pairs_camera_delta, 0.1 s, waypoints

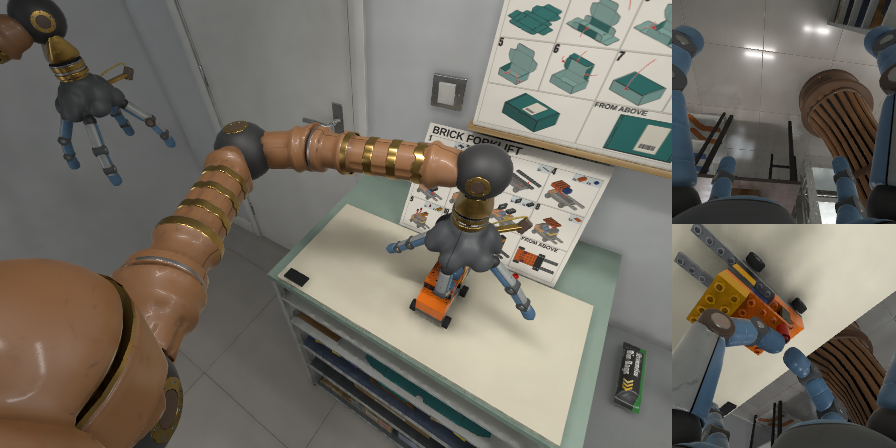R 239 120 700, 9 70 71, -60 61 -52, 6, tips 0 -13 162, 145 0 158, 0 13 162, -143 0 160. L -511 -173 811, 9 70 71, 95 -26 14, 195, tips 0 110 179, 110 0 179, 0 -110 179, -110 0 179. Base. Camera 748, -9 -69 -71

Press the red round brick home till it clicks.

R: position x=+1 y=+4 z=+5 rotation rx=+0.1 ry=+0.3 rz=+0.1 grip=+2 thumb thumb_x=+0 thumb_y=+0 thumb_z=+0 index index_x=+1 index_y=+0 index_z=-1 middle middle_x=+0 middle_y=+1 middle_z=+1 ring ring_x=-4 ring_y=+0 ring_z=-4 | L: position x=+0 y=+0 z=+0 rotation rx=+0.1 ry=+0.1 rz=-0.1 | base forward=+0 left=+0 turn_left=+0.0
